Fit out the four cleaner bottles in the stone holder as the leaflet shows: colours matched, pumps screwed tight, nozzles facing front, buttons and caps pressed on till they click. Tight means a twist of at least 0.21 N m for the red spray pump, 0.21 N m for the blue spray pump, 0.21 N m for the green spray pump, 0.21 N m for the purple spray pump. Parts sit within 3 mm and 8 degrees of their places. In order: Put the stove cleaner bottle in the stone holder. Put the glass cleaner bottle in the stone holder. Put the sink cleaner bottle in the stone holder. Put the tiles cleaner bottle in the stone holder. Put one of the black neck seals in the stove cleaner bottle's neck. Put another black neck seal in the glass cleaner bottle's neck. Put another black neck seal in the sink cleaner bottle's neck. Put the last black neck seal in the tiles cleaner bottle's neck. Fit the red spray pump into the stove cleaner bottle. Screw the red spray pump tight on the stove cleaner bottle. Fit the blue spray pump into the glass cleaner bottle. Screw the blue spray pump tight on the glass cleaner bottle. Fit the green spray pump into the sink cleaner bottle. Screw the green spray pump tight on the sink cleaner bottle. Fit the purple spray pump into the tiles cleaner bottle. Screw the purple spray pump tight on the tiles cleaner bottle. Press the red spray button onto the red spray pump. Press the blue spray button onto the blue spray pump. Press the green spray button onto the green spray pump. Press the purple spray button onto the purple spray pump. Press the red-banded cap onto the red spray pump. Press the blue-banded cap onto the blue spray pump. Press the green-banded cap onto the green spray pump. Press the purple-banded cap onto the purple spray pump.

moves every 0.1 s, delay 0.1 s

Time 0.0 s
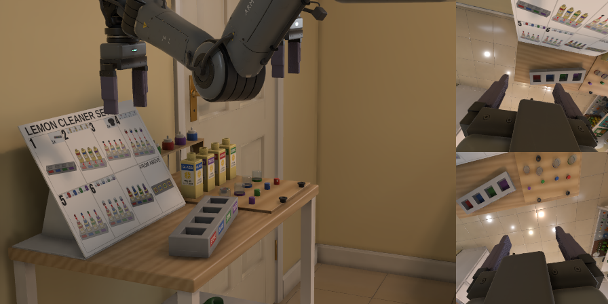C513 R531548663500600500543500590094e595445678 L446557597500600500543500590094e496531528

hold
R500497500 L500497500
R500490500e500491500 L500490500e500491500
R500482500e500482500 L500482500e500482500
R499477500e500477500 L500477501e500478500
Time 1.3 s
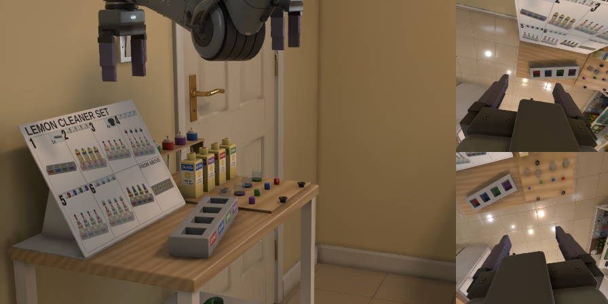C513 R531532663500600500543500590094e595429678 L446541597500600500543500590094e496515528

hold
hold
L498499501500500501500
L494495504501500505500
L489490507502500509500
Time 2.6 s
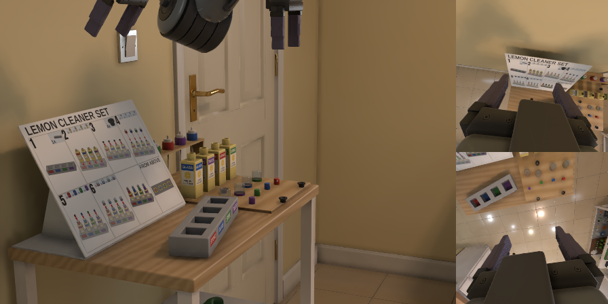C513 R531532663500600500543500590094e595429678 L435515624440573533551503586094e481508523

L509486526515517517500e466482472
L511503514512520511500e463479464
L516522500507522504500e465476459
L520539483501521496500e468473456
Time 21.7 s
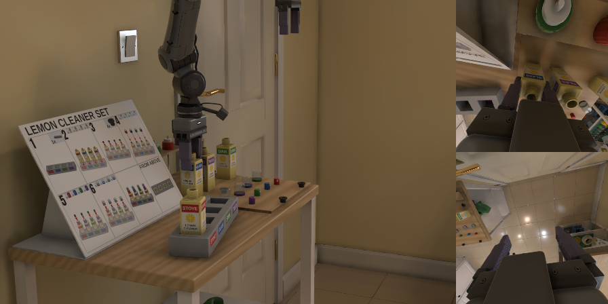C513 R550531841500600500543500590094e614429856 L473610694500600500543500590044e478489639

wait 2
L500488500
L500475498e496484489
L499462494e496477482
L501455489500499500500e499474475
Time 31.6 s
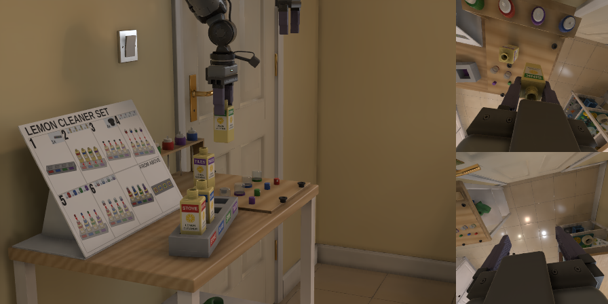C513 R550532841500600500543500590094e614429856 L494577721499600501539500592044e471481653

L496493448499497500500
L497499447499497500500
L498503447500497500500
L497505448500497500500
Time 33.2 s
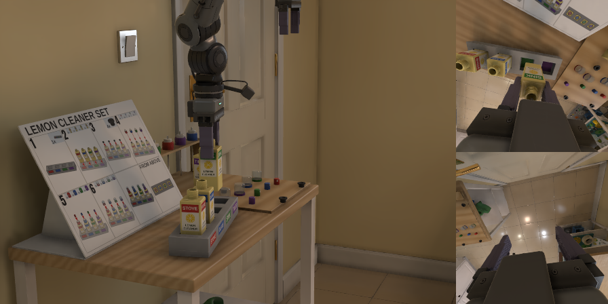C513 R550532841500600500543500590094e614429856 L486593633500600501521499598044e504462593

L499510497
hold
hold
L500507501
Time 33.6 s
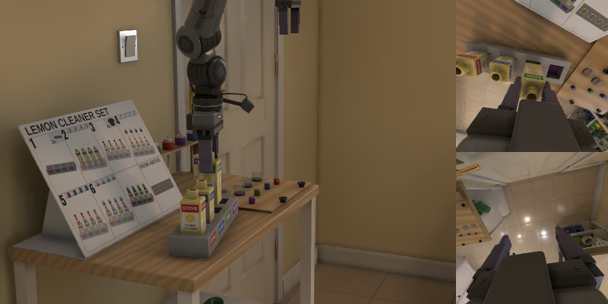C513 R550531841500600500543500590094e614429856 L486596633500600501521499598044e503464594

L500516501500501500500
L500520501
L500519500
L500516500e491510509
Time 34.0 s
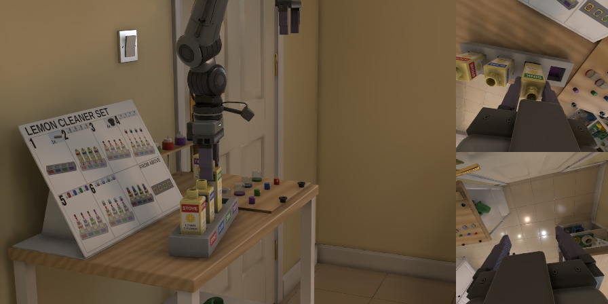C513 R550531841500600500543500590094e614429856 L486603633500600500522500598044e500469597

L500513500500500500513
hold
L501501500
hold
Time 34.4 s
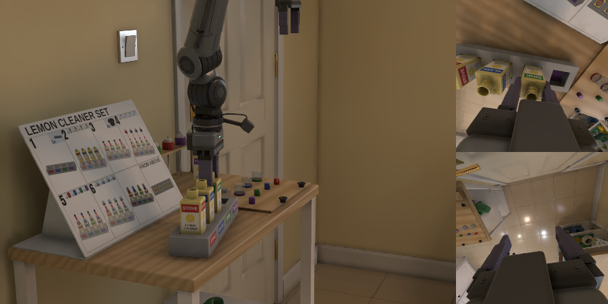C513 R550531841500600500543500590094e614429856 L486608633500600500522500598051e498471599

hold
hold
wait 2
L500489500
L500477500
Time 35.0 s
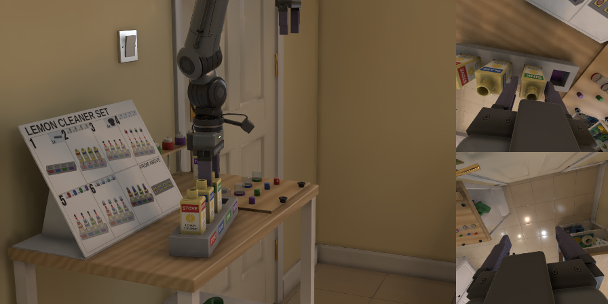C513 R550531841500600500543500590094e614429856 L486604633500600500522500598057e499470598

L499465501
L499458505
L498459517500501500500
L497466531500503500497
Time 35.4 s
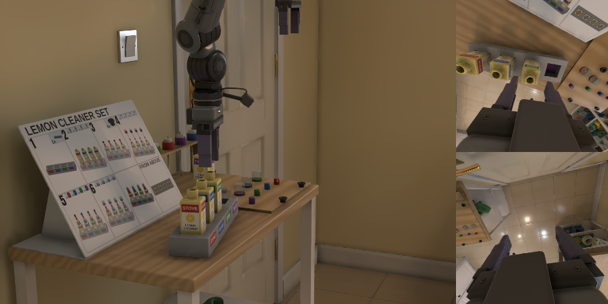C513 R550532841500600500543500590094e614429856 L486589636500600500523500597057e505461592

L496480543500504500500
L495492548500504499500
L495501552500504499500
L495506551500504500500e467522534
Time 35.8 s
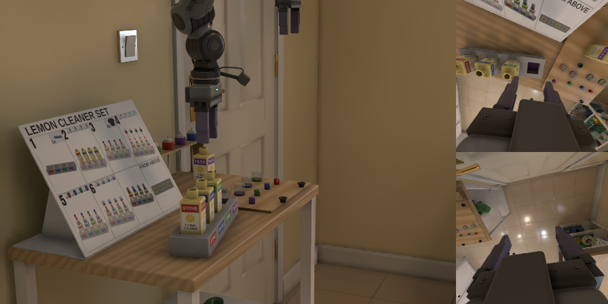C513 R550531841500600500543500590094e614429856 L484584656500600501529499596054e496466600

L495509551500504500500e467521538
L494509551500504500500e469521541
L495510550499504500500e473522542
L496510550500504500500e477520543
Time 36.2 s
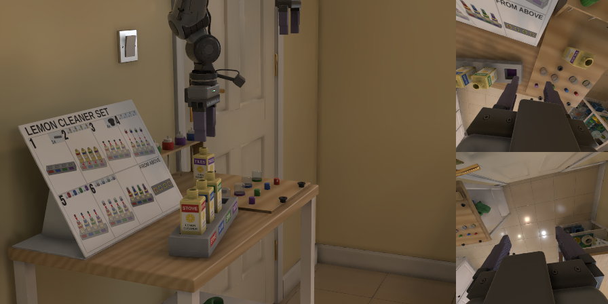C513 R550531841500600500543500590094e614429856 L482589682500600500535500594054e483476618

L496510550500504500500e480518545
L495510549500504501500e483517546
L496510547500504500500
L496510541500504500500
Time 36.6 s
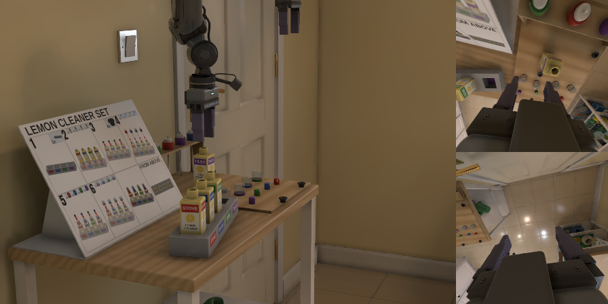C513 R550532841500600500543500590094e614429856 L481593703500600500541500591054e476483638

L497510529500503500500
L499511517
L499507507
hold
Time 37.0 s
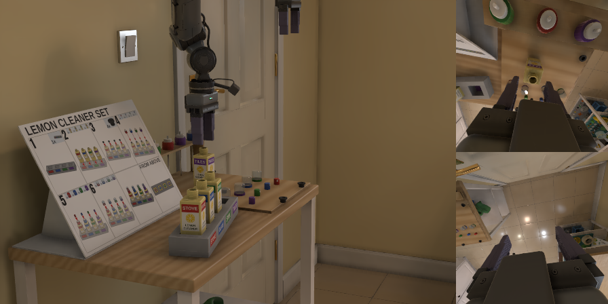C513 R550531841500600500543500590094e614429856 L480597709500600500543500590054e475487647

hold
hold
L500509500
L500518500500501500500
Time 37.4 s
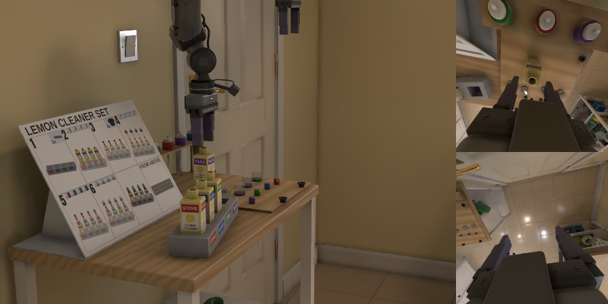C513 R550531841500600500543500590094e614429856 L480599709500600500543500590054e476488647

L501523500
L500524501
L500520500e503508508
L500514500e501504506
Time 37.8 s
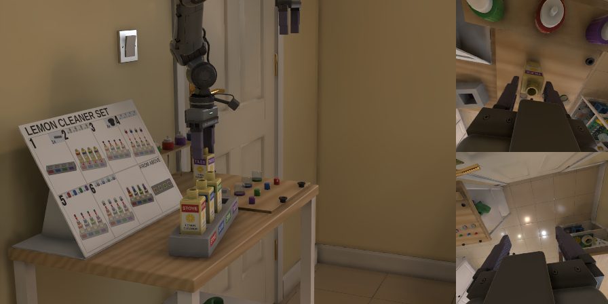C513 R550531841500600500543500590094e614429856 L481608709500600500543500590054e477493650

hold
hold
L500500500500500500479
hold
hold
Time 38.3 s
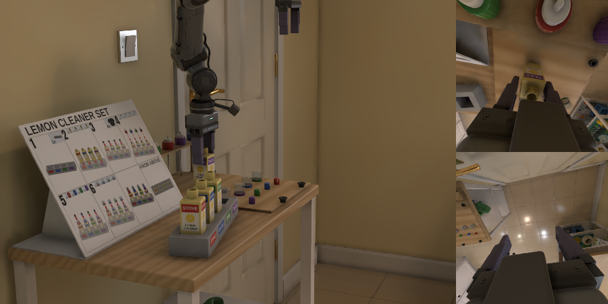C513 R550531841500600500543500590094e614429856 L480610710500600500543500590054e478493651

hold
hold
hold
hold
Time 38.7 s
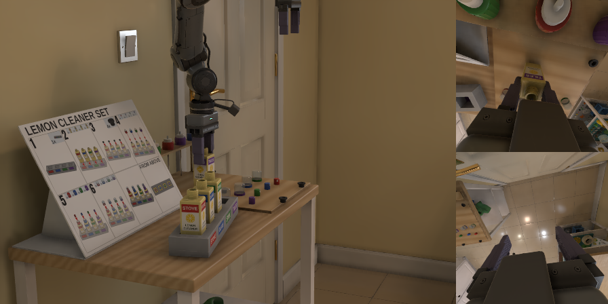C513 R550531841500600500543500590094e614429856 L480610710500600500543500590044e478493651

hold
L501490495500499500500
L502480489
L503475476500497500500
L506475464500496500500
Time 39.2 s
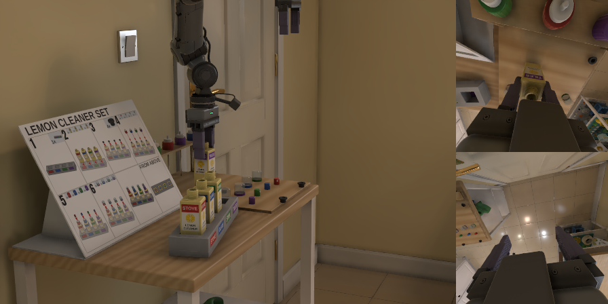C513 R550531841500600500543500590094e614429856 L482601702500600500540500591044e477489644

L508480455500495500500
L509486452500494500500e511480455
L510490450500494500500
L510491449500494500500
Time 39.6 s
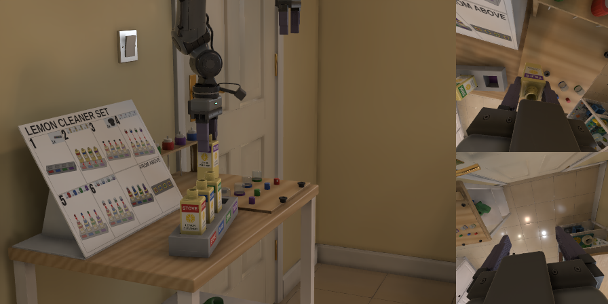C513 R550531841500600500543500590094e614429856 L485595680500600500532500595044e481481623

L511492448500494499500
L510494449500495499500
L509497452500495500500
L508501457500495500500
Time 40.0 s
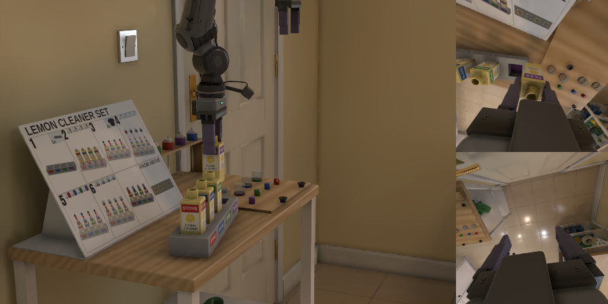C513 R550531841500600500543500590094e614429856 L489593658500600500524500597044e492472605

L506506469500496500500
L503509482
L501507493
hold
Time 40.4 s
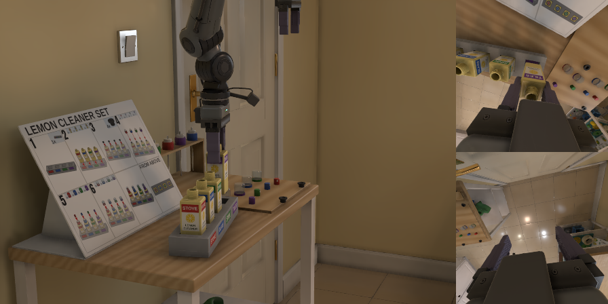C513 R550531841500600500543500590094e614429856 L490596651500600500522500598044e496470600

hold
hold
L500507500
L500515499
L500519500e492509510
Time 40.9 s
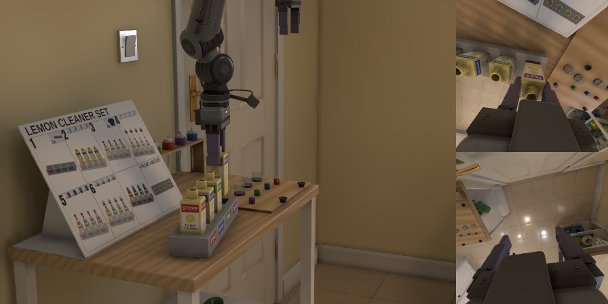C513 R550531841500600500543500590094e614429856 L490599651500600500522500598044e496472602

L500520500
L500517500
L501513500499500500513
L500506500
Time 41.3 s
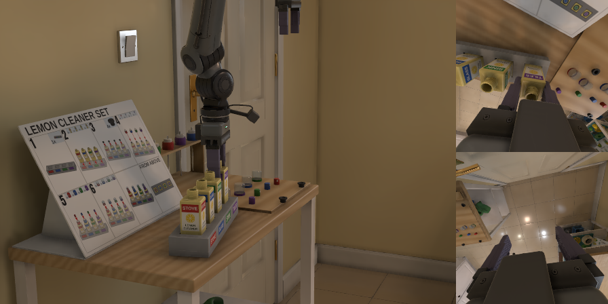C513 R550531841500600500543500590094e614429856 L490607651500600500522500598044e493477606

L500501500500500500500
hold
hold
hold
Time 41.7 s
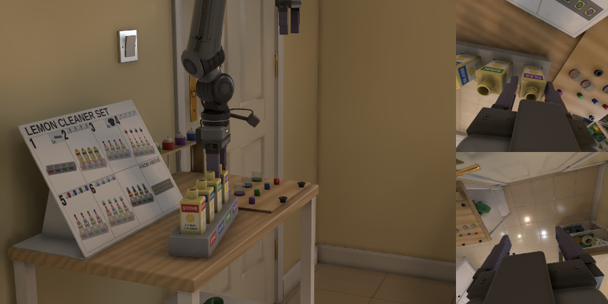C513 R550531841500600500543500590094e614429856 L490608651500600500522500598057e493477606

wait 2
L500488500
L500475500
L499463499
L500457503
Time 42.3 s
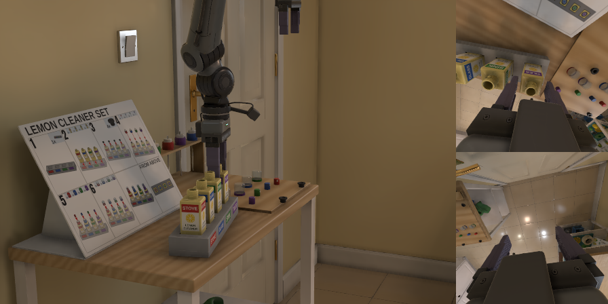C513 R550531841500600500543500590094e614429856 L490598651500600500522500598057e495471601

L499463516500502502500
L498475532501503504477
L497490545501504505500
L497501551501505506500e473519531
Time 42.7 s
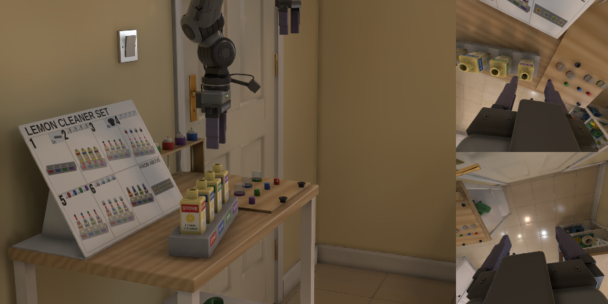C513 R550532841500600500543500590094e614429856 L489586663495600501526500597057e493470603

L497509554502506506500
L497512553502506506500
L498515552502505506500
L497517552502505507500
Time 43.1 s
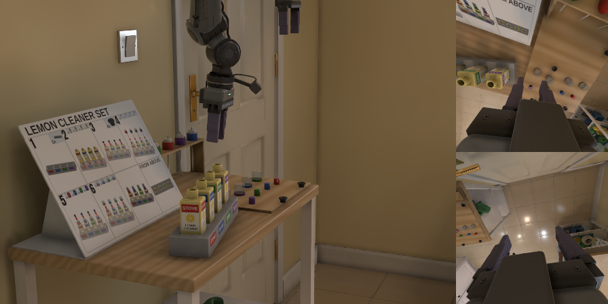C513 R550531841500600500543500590094e614429856 L489591687486599505534500594034e483481620

L497518551503505506500e488525544
L497518552503505506500e490523544
L497518551503505506500e494522544
L498518551502505506500
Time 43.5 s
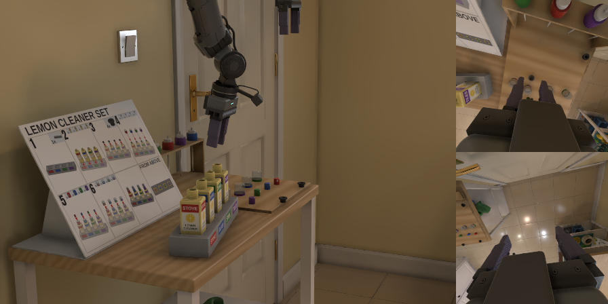C513 R550531841500600500543500590094e614429856 L488600710478597510541500591034e480492640

L498518550503505506500
L498519551503505506500e503518543
L498520549503505506500e504516545
L497521550503505506500e507515544
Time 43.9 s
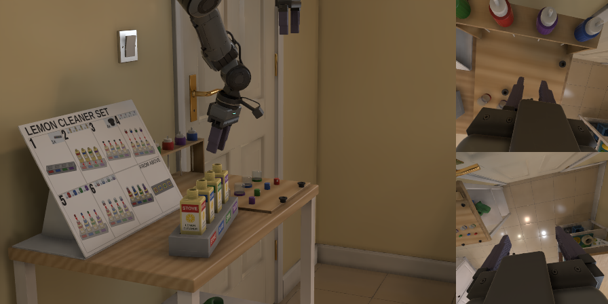C513 R550531841500600500543500590094e614429856 L488608732470594516548500588034e481501660

L498524544503505505500e511515541
L498525537503504504500e514513537
L498523524e513511527
L499519512501501501500
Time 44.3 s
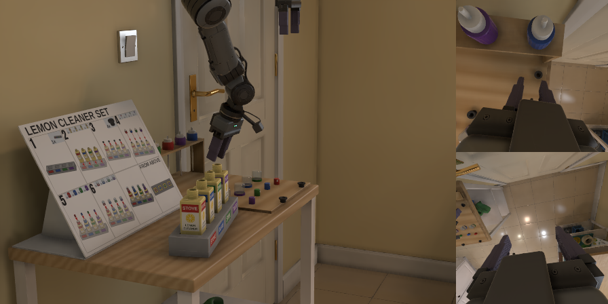C513 R550531841500600500543500590094e614429856 L487618748466592521552500585034e488507676

L500510503
L500503500
hold
hold
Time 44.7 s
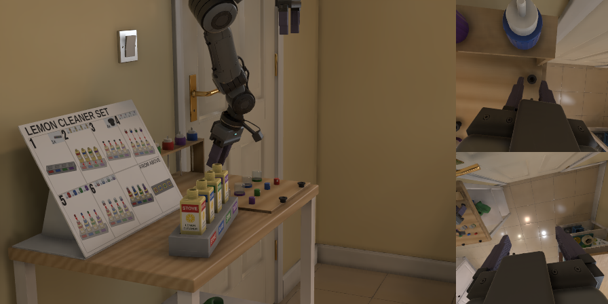C513 R550531841500600500543500590094e614429856 L487622750465591522553500585034e489508677

hold
hold
L498506501
L495513503
L496514503500501500500
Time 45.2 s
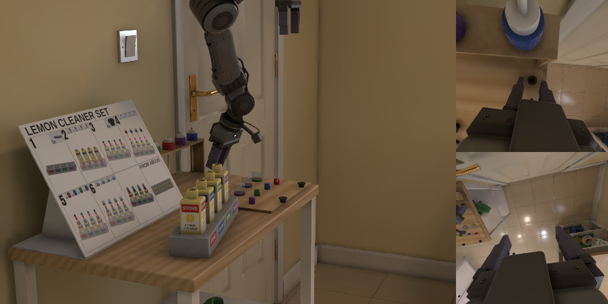C513 R550531841500600500543500590094e614429856 L486624750465591521553500585034e490509679

L496510502
L497505501
hold
hold
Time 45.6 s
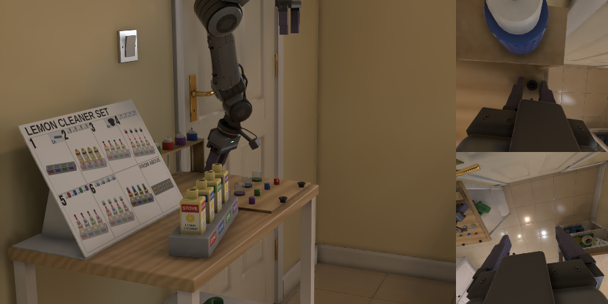C513 R550531841500600500543500590094e614429856 L485627751466591522554500584034e492510680

L500500500500500500479
L500500500
hold
hold
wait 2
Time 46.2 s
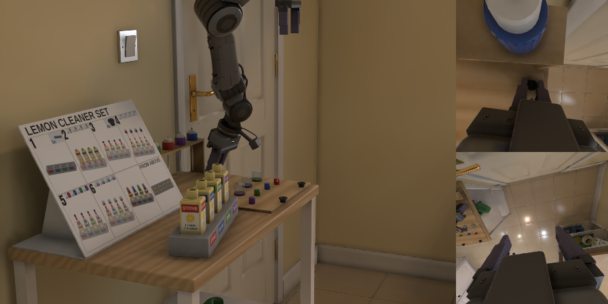C513 R550531841500600500543500590094e614429856 L485627751466591522554500584021e492510680

hold
L500500500500500500492
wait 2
L500488500
L500475500e486488491
L498462500e482483487
L500454500e482482483
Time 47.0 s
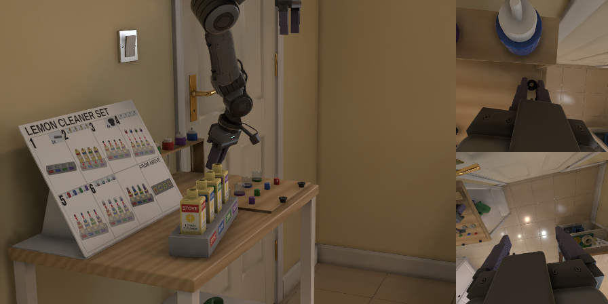C513 R550531841500600500543500590094e614429856 L485617751465591522554500584021e487506677

L500450496e483482479
L499451489e485483476
L499461474e487484468
L499474460e490484459
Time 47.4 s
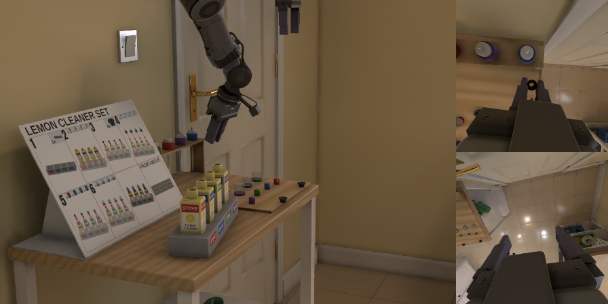C513 R550531841500600500543500590094e614429856 L485598748466591522554500584021e479498665

L499487450e493483454
L498495446e496481453
L499499446e499480453
L499498446e502478453
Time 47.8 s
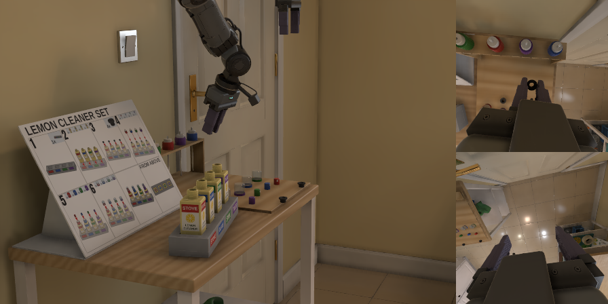C513 R550531841500600500543500590094e614429856 L484593723465591522554500584021e477490645

L499498446e506478454
L499498446e510478454
L500498446e518482451
L499498446e525484449
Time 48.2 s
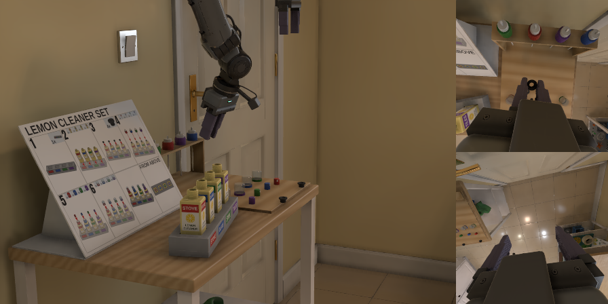C513 R550531841500600500543500590094e614429856 L483592699466591522553500585021e481480624

L499498446e530484450
L499498446e532483455
L499498446
L499498447
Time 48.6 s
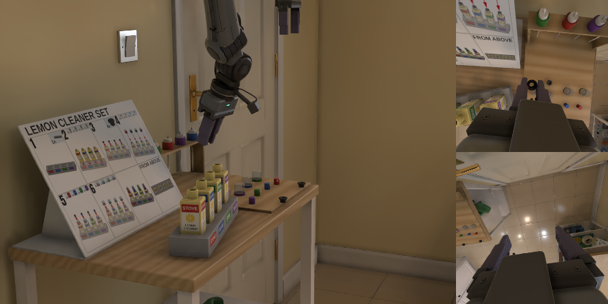C513 R550531841500600500543500590094e614429856 L482591675466591522554500584021e494472603

L499498447
L498497446
L499498446
L499498446
